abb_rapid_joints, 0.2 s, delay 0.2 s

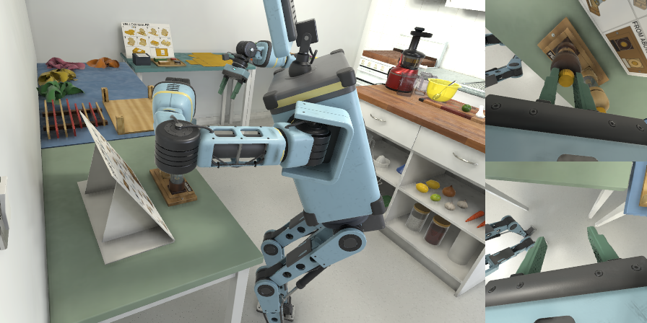R joints 142 87 -98 127 -69 75 -19, 404 -324 241, 25 42 -87, 86 -51 0, 66. L joints 119 35 -84 110 -86 96 -27, 460 132 170, 0 0 -100, 98 -22 0, 24. Torso joints 403. Base. Camera 129 1024 678, 11 -87 -49, -98 -18 11
T_ROB_R: MoveAbsJ [142.2,87.3,-98.4,126.7,-69.3,75.2,-18.9], vmax, fine, tool0;
T_ROB_R: g_MoveTo 65.8;
T_ROB_L: MoveAbsJ [118.6,35.3,-84.3,110.2,-86.4,95.7,-27.4], vmax, fine, tool0;
T_ROB_L: g_MoveTo 24.2;
Set_torso [403.0];
Set_base [0.0,0.0,0.0];

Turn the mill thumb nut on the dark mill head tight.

T_ROB_L: MoveAbsJ [118.3,35.3,-83.9,110.2,-86.5,95.9,-35.3], vmax, fine, tool0;
T_ROB_L: g_MoveTo 0.0;
Set_base [0.1,-0.1,0.0];
